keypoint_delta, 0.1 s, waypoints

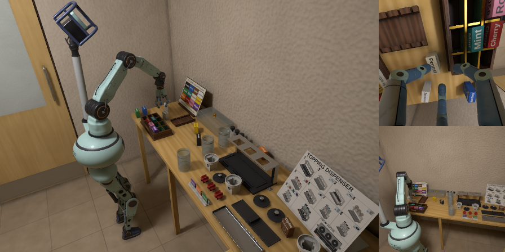R -272 990 1943, -2 100 -2, -98 -1 20, 49, tips 0 -33 147, 28 17 146, -28 16 146. Base. Camera 1130, -2 53 85, 100 5 0

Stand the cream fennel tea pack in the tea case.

R503508504499501518505501487t500500500i500500500m500500500 B500500500
